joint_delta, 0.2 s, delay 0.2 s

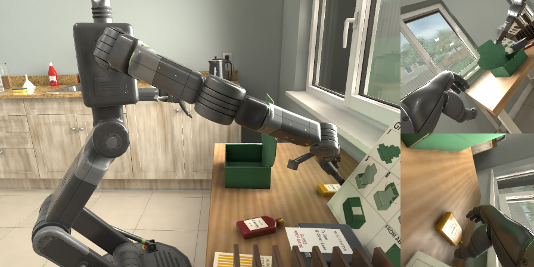R joints 59 49 -79 46 139 -35 -123, 619 -434 816, 55 -18 -81, 36 93 3, 81, tips 15 -1 124, 21 95 126, 4 95 126, -12 95 122, -28 96 106. L joints -13 50 4 103 127 -48 -83, 393 271 911, 38 -55 -74, -43 61 -67, 51, tips 15 -14 125, 21 -80 125, 4 -80 125, -12 -80 122, -27 -82 109. Torso joints 338. Base. Camera -43 -1037 1216, 32 90 -29, 94 -34 -3

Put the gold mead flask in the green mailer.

R489475519452508483471492t500505500i500497500m500495500r500496500l500496502 L500500500500500500500499t500500500i500500500m500500500r500500500l500501500 B500500500
